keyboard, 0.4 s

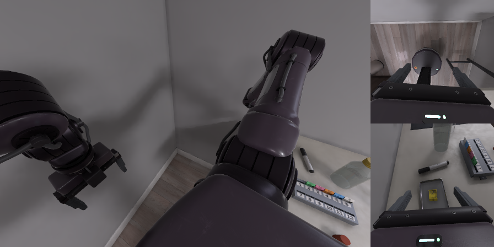R 494 532 433, 61 71 -35, -50 0 -87, 110. L -224 381 149, 0 100 0, 57 0 82, 110. Base. Camera 1467, 0 70 72, 100 0 0

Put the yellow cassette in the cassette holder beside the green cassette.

R> a1 f32 s1 q1 x63
